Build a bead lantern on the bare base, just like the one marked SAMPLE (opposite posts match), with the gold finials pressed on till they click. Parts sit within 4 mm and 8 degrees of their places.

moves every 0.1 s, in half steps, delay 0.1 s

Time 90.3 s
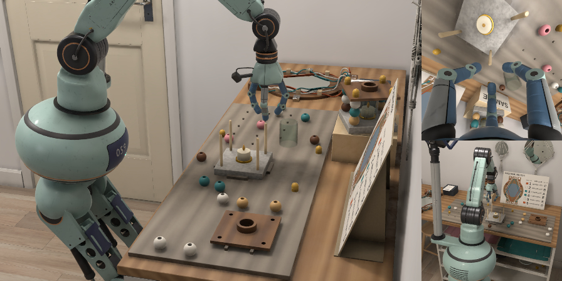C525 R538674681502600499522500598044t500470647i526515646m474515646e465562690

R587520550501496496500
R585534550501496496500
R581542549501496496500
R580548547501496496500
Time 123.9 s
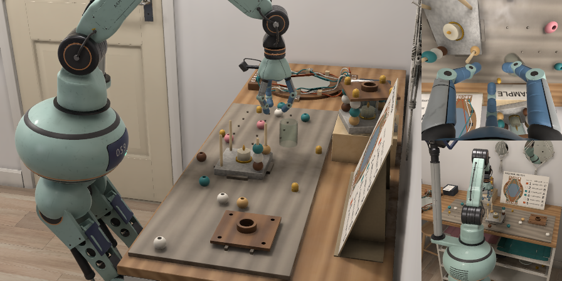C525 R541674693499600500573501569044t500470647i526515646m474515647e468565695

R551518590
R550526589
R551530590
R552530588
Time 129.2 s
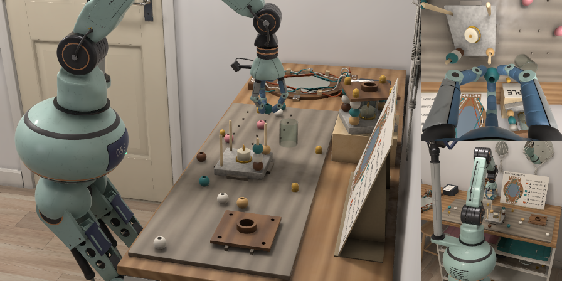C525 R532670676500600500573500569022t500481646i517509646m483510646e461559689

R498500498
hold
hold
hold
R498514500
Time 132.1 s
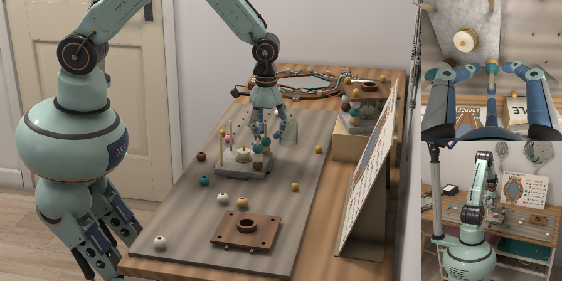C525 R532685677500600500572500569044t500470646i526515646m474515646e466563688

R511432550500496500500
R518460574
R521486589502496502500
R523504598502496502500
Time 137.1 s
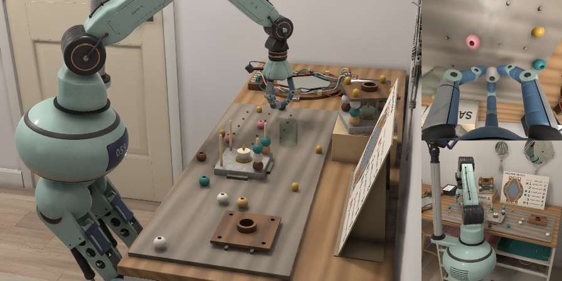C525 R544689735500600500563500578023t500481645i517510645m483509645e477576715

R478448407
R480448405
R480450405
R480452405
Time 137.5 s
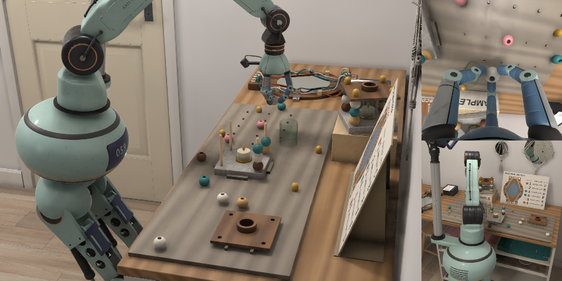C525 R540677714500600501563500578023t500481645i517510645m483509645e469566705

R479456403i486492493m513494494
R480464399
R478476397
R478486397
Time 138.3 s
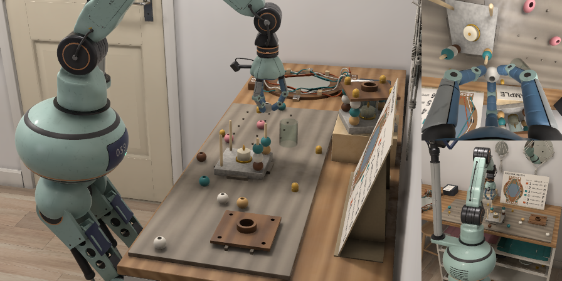C525 R532670677500600501563500578023t500481645i517510645m483509645e461559689

R498500489
hold
hold
hold
hold
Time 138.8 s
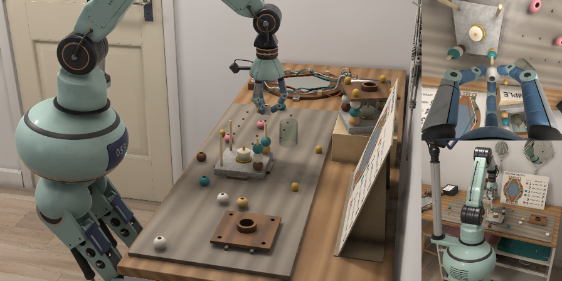C525 R532670676500600500563500578023t500481645i517510645m483509645e461559688

R500514500
R498530500
R498536500
R500534500
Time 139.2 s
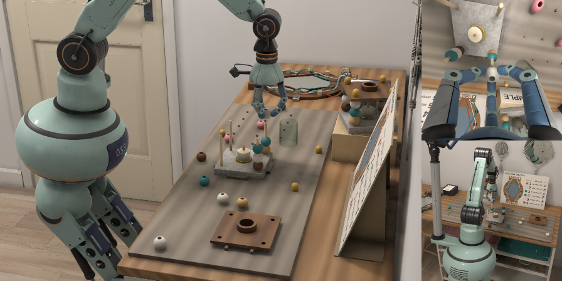C525 R532675676499600500563500578023t500481645i517510645m483509645e463561688

R500528502
R500528502
R500538500
R500548498
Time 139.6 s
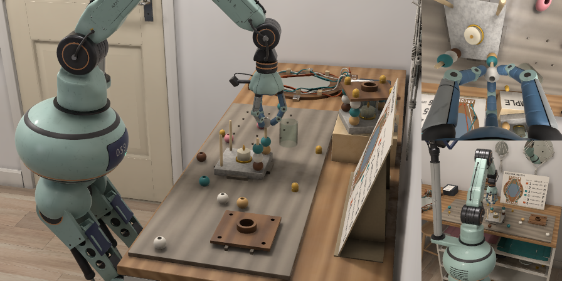C525 R532682676500600500563500578023t500481645i517509645m483509645e466564687

R500540500
R500522500t500507497i489494495m510496496
R500510500t500503499i496498498m504499499
R500504500t500499500i501501500m499500500
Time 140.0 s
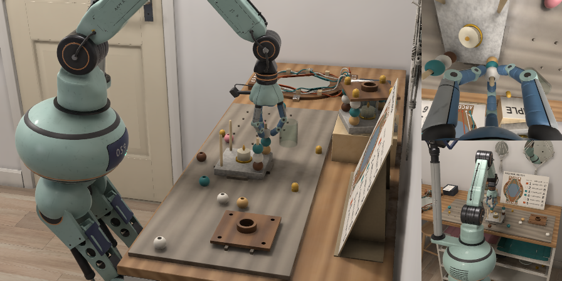C525 R532689676500600500563500578023t500480645i517510646m483510645e469566687

Rt500497500i503502500m497501500
Rt500495500i504502500m496502500
Rt500491500i507504500m493505500
Rt500493501i506504501m494504501
hold
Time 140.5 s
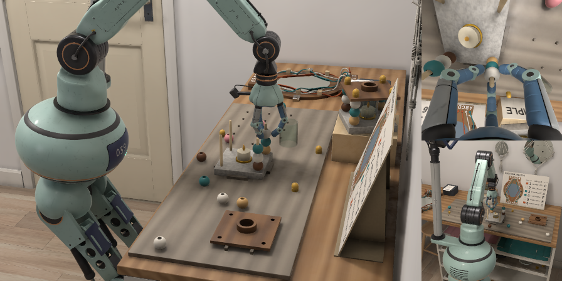C525 R532689676500600500563500577036t500473646i522513646m478513645e469566687

R500498500
R500486500
R500470498i501500500
R497454485
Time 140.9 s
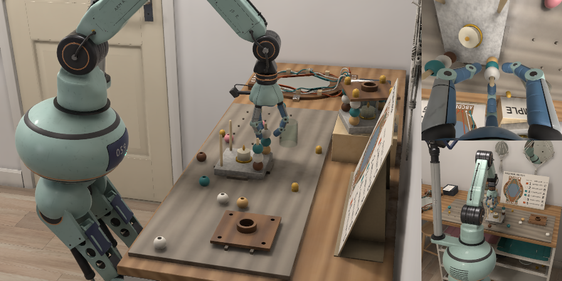C525 R532686676500600500563500577042t500471646i525515647m475515646e467565687

R491442469
R486432454500502500500
R481428440500504500500t500499500
R480446436500506500500m499500500
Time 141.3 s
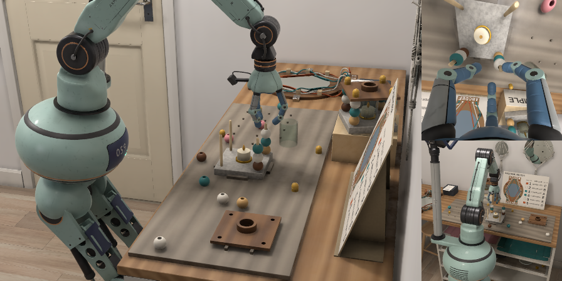C525 R530673668500600500564500577043t500471646i526515647m475515646e459558685

R482468436
R481498432500504502500
R476522423500504502500
R474538414500504500500
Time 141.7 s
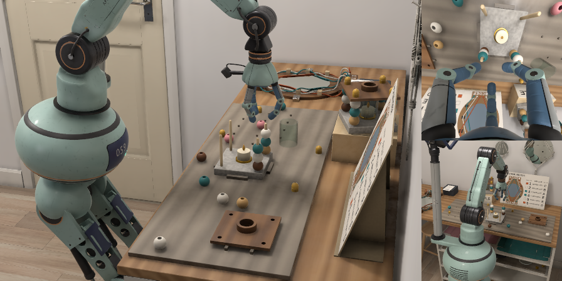C525 R525668653500600500567500575044t500470646i526515647m474515646e457558679

R473544410500504500500
R475546412498504500500
R475546412498506500500
R473546412
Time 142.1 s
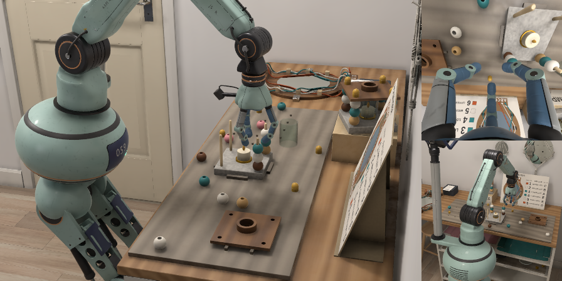C525 R519678633500600500569500572044t500470646i526515647m474515646e460564668

R473546412498504500500
R476548417498504500500
R479546428500504500500
R486542452500504500500
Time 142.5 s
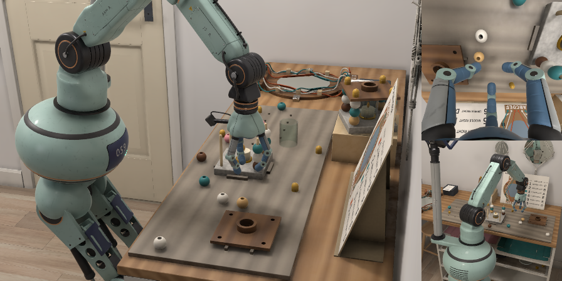C525 R514688615500600501571500570044t500470646i526515647m474515646e461573657

R491538475
R497530493498502500500
R500518500
R500508502
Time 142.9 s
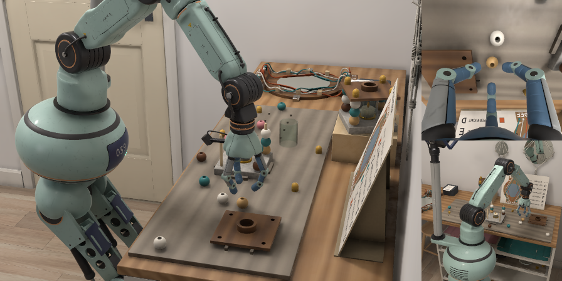C525 R512696610500600500573500569044t500470646i526515647m474515646e463577654

R500502500
hold
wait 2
R500514500t500505500i496498500m504498500
R500528500
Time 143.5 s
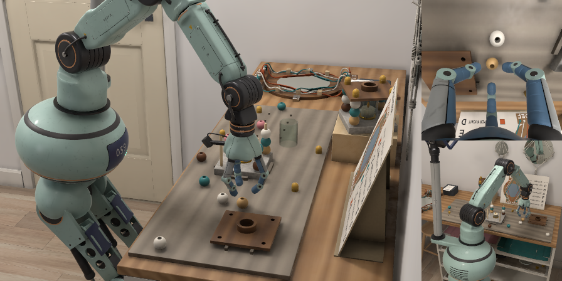C525 R512697610500600500573500569044t500470646i526515647m474515646e463577654

R500540502t500501500i498499500m502499500
R500544502t500504499i493496498m507497498
R502534500t500510500i491495500m508495500
R500522500t500503499i496498499m503498499
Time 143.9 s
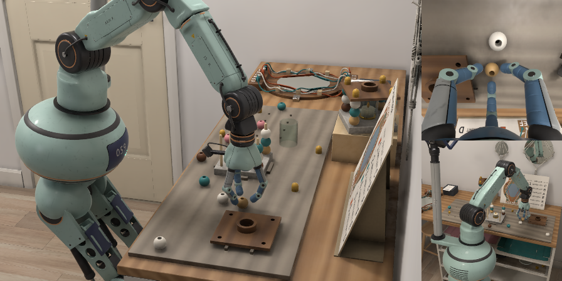C525 R512705610500600500573500569033t500474646i521512646m479512646e466582652

Rt500507498i492495497m508495497
R500502500t500511495i486492492m514492492
Rt500512495
hold
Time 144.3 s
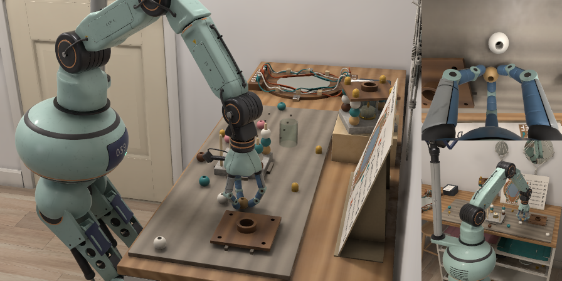C525 R512707610500600500573500569023t500480646i516509645m484510645e466583652

hold
Ri487492494
Rm512492494
hold
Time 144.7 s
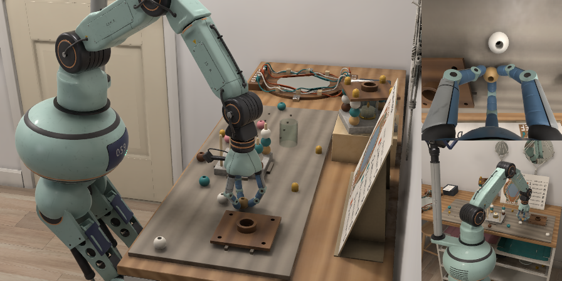C525 R512707610500600500573500569022t500480645i516509645m484510645e466583652

hold
R500488500
R499474504
R493458521
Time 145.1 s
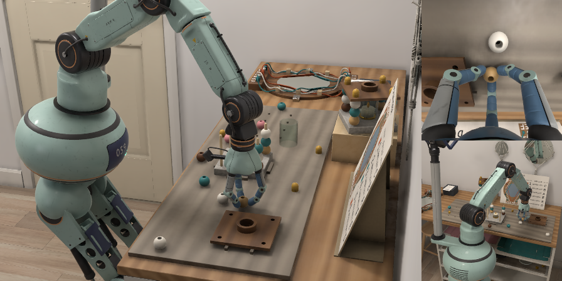C525 R512703611500600500573500569022t500480645i516509645m484510645e465581652

R489446541
R485436556
R483432566
R482432572
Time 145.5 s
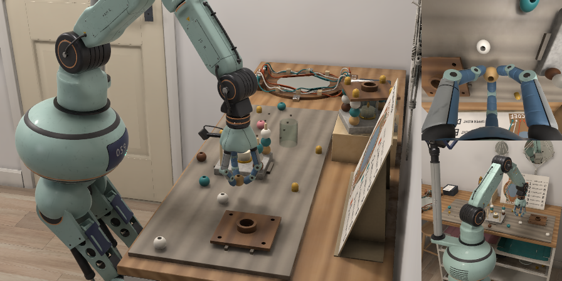C525 R509689624500600500573500569022t500480645i516509645m484510645e460568662

R481432574
R481432576
R480438578i488491493m512492494
R479448583
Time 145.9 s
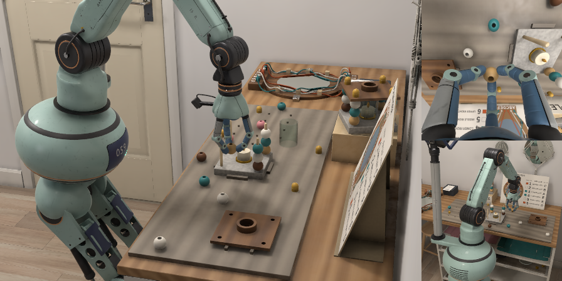C525 R505676638501600500573500569022t500480645i516509645m484510645e450555674

R478460587
R480476580
R483486566
R488494542
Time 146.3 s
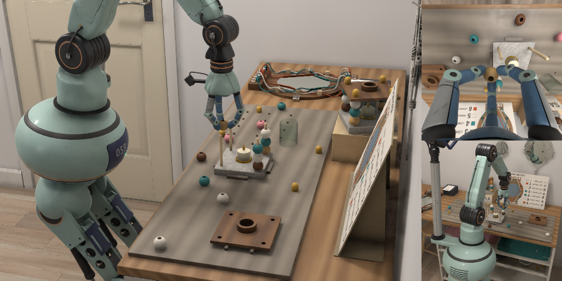C525 R500670655500600500573500569022t500480645i516509645m484510645e443548684

R495498523
hold
R500500502
hold
hold
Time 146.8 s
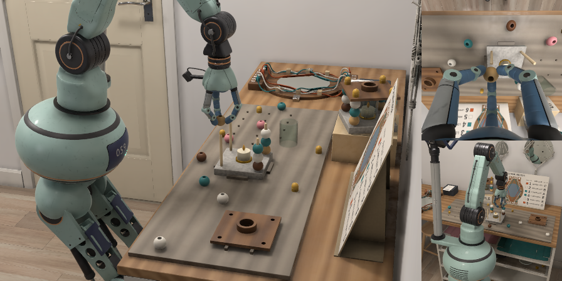C525 R500670658500600500573500569022t500480645i516509645m484510645e442547685

hold
R500514500
R502528500
R502534502m511491494
R500532502
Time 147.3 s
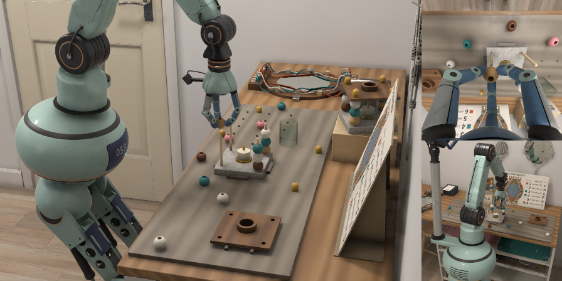C525 R500674658500600500573500569022t500480645i516509645m484510645e445549684

R500526500
R500522500
R500532500
R500546500
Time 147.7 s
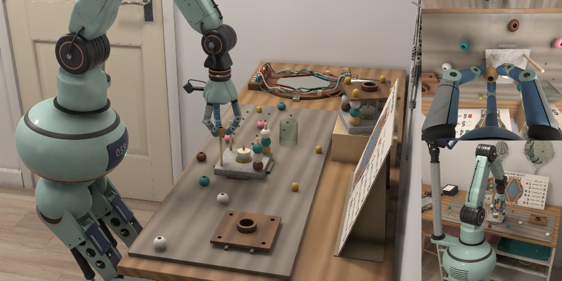C525 R500680659500600500573500569022t500479646i516509645m484509645e448552682

R500562500
R500572500
R500568500
R500556500
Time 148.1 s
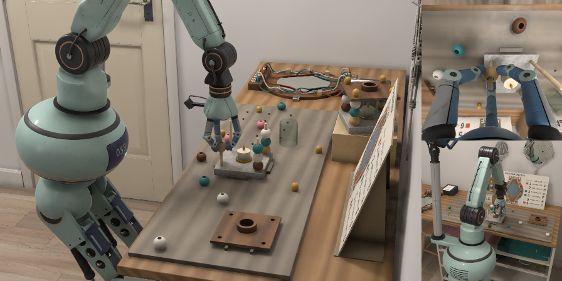C525 R500694659500600500573500569022t500479646i516509645m483509645e458559678

R500538500
R500520500t500509497i491493495m509493496
R500510500t500503499i497498499m503498499
Rt500499500i501501500m499501500
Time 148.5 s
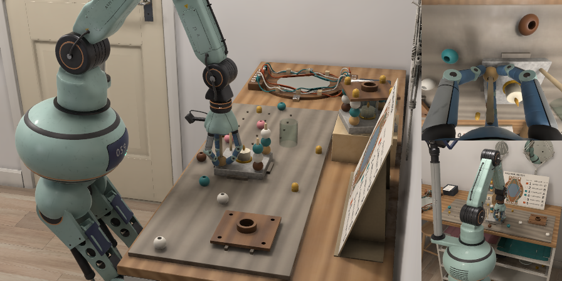C525 R500701659500600500573500569023t500479646i516509645m483509645e461562676

Rt500497500i503502500m497502500
Rt500495500i504502500m496502500
Rt500492500i509505500m492504500
Rt500494500i507504501m494504501
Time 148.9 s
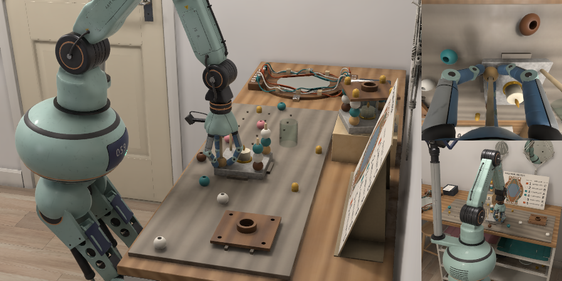C525 R500702659500600500573500569030t500475646i519511646m480511645e461562676

Rm495503501
R500498500
R500484500
R500464500i501501500
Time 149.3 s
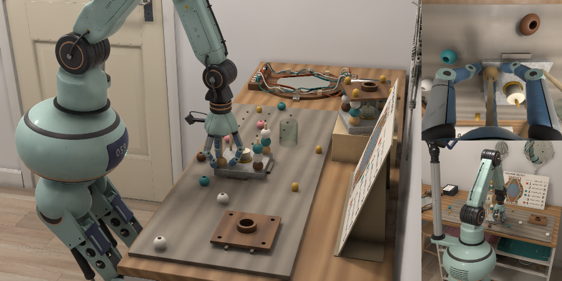C525 R500701659500600500573500569042t500470646i525514646m475514646e460562677

R495434495
R492412488
R489406483
R487416483
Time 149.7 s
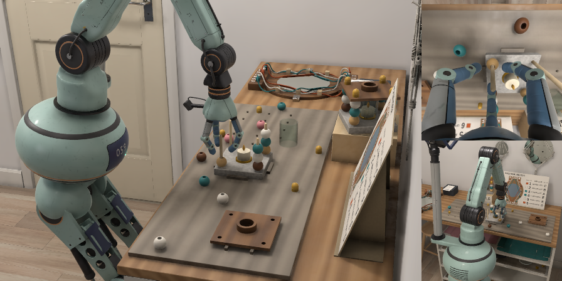C525 R499685657500600500573500569043t500470646i526515646m474514646e449552681

R489442483
R490476481
R482512469
R474542459
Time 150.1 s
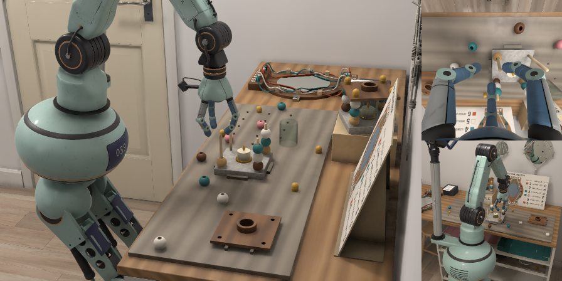C525 R496675653500600500573500569043t500470646i526515646m474514646e444549681

R468564450
R467572447
R474564461
R484552478
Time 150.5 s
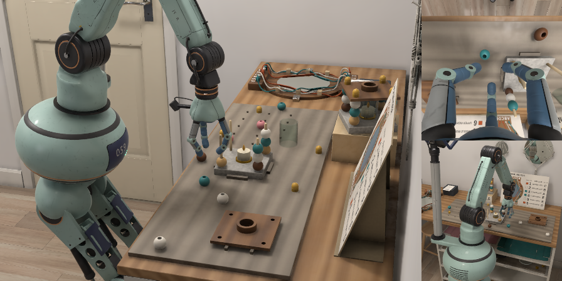C525 R489689642500600501573500569043t500470646i526515646m474514646e450556672

R494538492
R498524498
R500510500
hold
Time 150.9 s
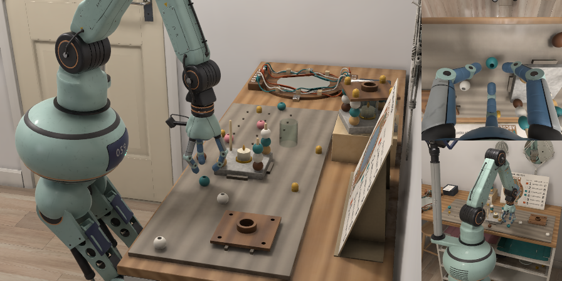C525 R488696640500600500573500569043t500470646i526515646m474514646e453559669

hold
hold
hold
R500514500t500504500i496498500m504498500
R500528502
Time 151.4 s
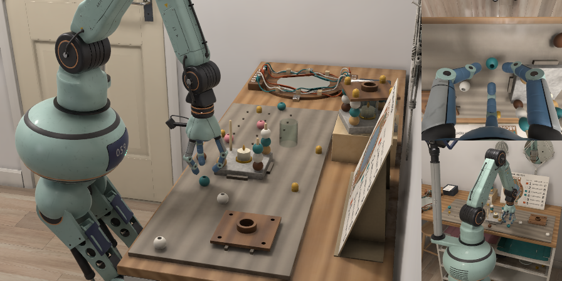C525 R488698640500600500573500569042t500471646i526515646m475514646e454560668

R500540502
R500544500t500502500i497498499m504498499
R500534500t500503500i497498500m503498500
R500518500t500506500i495497500m504498500
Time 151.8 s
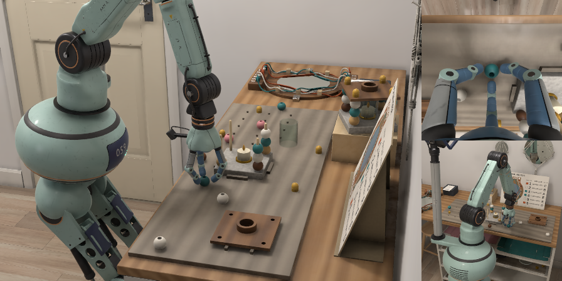C525 R488706640500600500573500569033t500475646i521512646m480512646e458565665

R500508500t500504499i494496498m506497498
Rt500503500i497498500m503498500
Rt500503501i501500501m501500501
Rt500503499i496498499m503498499
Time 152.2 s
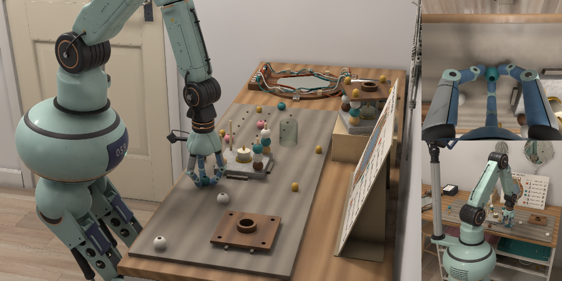C525 R488707640500600500573500569026t500479646i519510646m482510646e459566665

Rt500508497i489494495m510494495
Rt500511494i483491491m516491491
Rm515492492
Ri485492492
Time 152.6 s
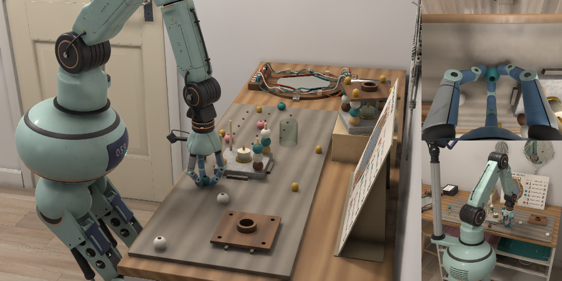C525 R488707640500600500573500569022t500481645i517510646m483509645e459566665

Rt500509496
hold
R500498500i485491492
R500486500
R502470502
R508446512
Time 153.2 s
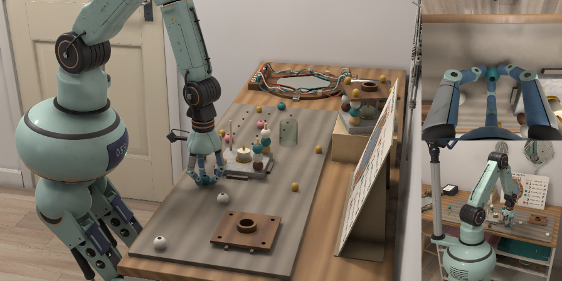C525 R488705640500600500573500569022t500481645i517510646m483509645e457563666

R514428522
R520416529m515494493
R523410536
R526410539
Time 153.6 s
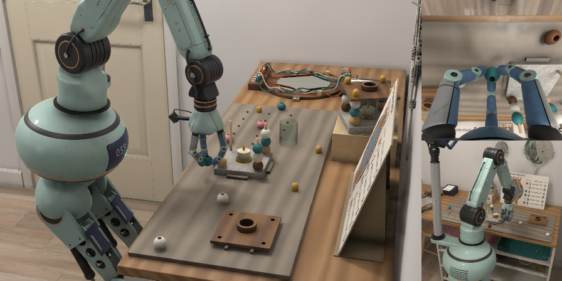C525 R491689646500600500573500569022t500481645i517510646m483509645e448553676

R528414541
R530434542
R528456539
R522476530
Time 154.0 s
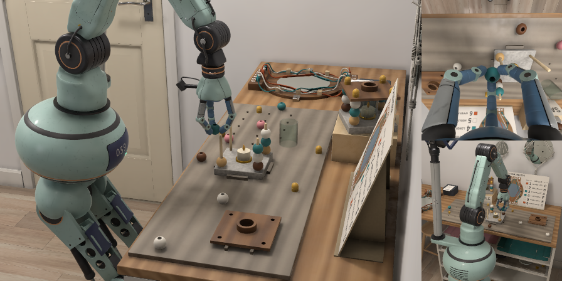C525 R497672655500600500573500569022t500481645i517510646m484509645e442548684

R513492517
R506500508
R502500502
hold
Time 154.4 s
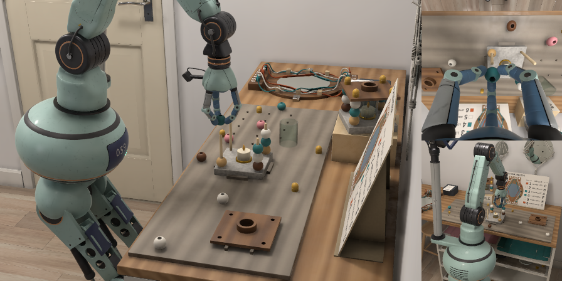C525 R500670658500600500573500569022t500481645i517510646m484509645e442548685

hold
hold
R500514498
R498528498
R498534500m515495493
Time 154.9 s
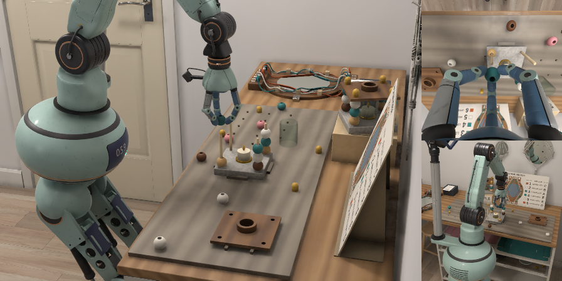C525 R500672658500600500573500569022t500481645i517510646m484509645e443549684

R500532500
R500528500
R500526500
R500538500
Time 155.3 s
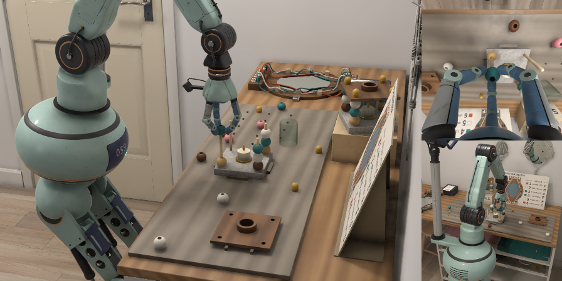C525 R500679658500600500573500569022t500481645i517510646m484510645e447551682

R500552500
R500560500
R500558500
R500540500
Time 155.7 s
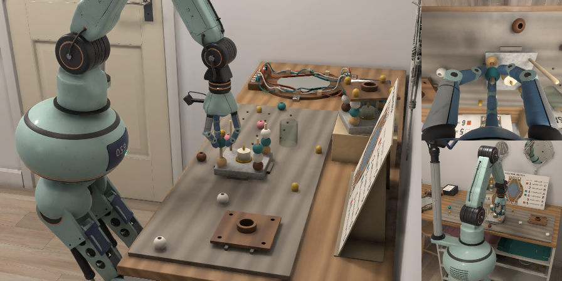C525 R499690658500600500573500569022t500481645i517510646m484510645e455557679

R500522500t500507497i488494494m511496495
R500512500t500502499i496498498m504499498
Rt500499500i501500500m499501500
Rt500497500i503501500m497502500
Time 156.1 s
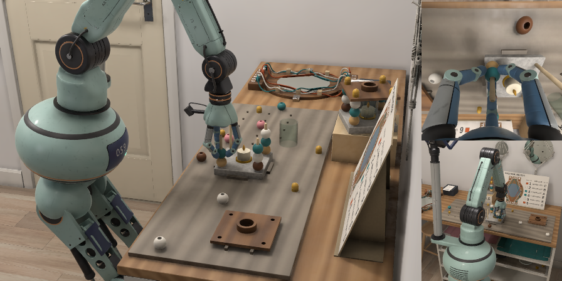C525 R500695658500600500573500569024t500481645i518510646m483510645e457559678

Rt500495500i504502500m496502500
Rt500491500i507504500m492504500
Rt500492501m493504501
Rt500495501
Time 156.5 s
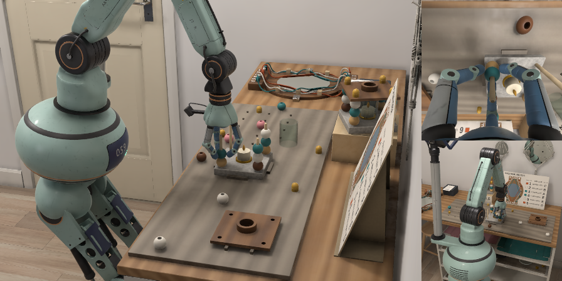C525 R500695658500600500573500569036t500473646i523513646m478513646e457559678

R500498500
R500484500
R500464500
R497438497500502500500
